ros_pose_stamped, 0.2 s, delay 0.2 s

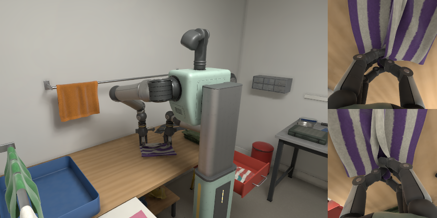R 430 -69 823, 4 4 -100, 93 -36 2, 0, tips 0 0 140, 23 0 143, 0 15 148, -23 -6 141. L 523 101 826, 1 -5 -100, -90 44 -3, 0, tips 0 2 141, 23 2 142, 0 -13 148, -23 6 140. Base. Camera -720 741 1550, 79 -53 -30, -55 -83 1
right_pose: {position: {x: 0.4297, y: -0.0686, z: 0.8232}, orientation: {x: -0.823, y: -0.568, z: -0.026, w: 0.003}}
right_gripper: {position: 0.0000}
right_thumb: {thumb_x: 0.0000, thumb_y: 0.0004, thumb_z: 0.1400}
right_index: {index_x: 0.0230, index_y: -0.0001, index_z: 0.1427}
right_middle: {middle_x: 0.0000, middle_y: 0.0149, middle_z: 0.1477}
right_ring: {ring_x: -0.0230, ring_y: -0.0056, ring_z: 0.1406}
left_pose: {position: {x: 0.5232, y: 0.1008, z: 0.8261}, orientation: {x: 0.527, y: -0.850, z: 0.022, w: 0.009}}
left_gripper: {position: 0.0000}
left_thumb: {thumb_x: 0.0000, thumb_y: 0.0018, thumb_z: 0.1410}
left_index: {index_x: 0.0230, index_y: 0.0019, index_z: 0.1423}
left_middle: {middle_x: 0.0000, middle_y: -0.0133, middle_z: 0.1476}
left_ring: {ring_x: -0.0230, ring_y: 0.0062, ring_z: 0.1400}
base: {forward: 0.0000, left: 0.0000, turn_left: 0.000}

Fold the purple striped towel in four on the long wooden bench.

right_pose: {position: {x: 0.4302, y: -0.0693, z: 0.8214}, orientation: {x: -0.822, y: -0.568, z: -0.025, w: 0.003}}
right_thumb: {thumb_x: 0.0000, thumb_y: 0.0159, thumb_z: 0.1296}
right_index: {index_x: 0.0230, index_y: -0.0060, index_z: 0.1397}
right_middle: {middle_x: 0.0000, middle_y: -0.0057, middle_z: 0.1394}
right_ring: {ring_x: -0.0230, ring_y: -0.0049, ring_z: 0.1402}
left_pose: {position: {x: 0.5243, y: 0.1013, z: 0.8246}, orientation: {x: 0.527, y: -0.850, z: 0.022, w: 0.009}}
left_thumb: {thumb_x: 0.0000, thumb_y: -0.0155, thumb_z: 0.1293}
left_index: {index_x: 0.0230, index_y: 0.0073, index_z: 0.1394}
left_middle: {middle_x: 0.0000, middle_y: 0.0088, middle_z: 0.1385}
left_ring: {ring_x: -0.0230, ring_y: 0.0059, ring_z: 0.1400}
base: {forward: 0.0000, left: 0.0001, turn_left: 0.001}
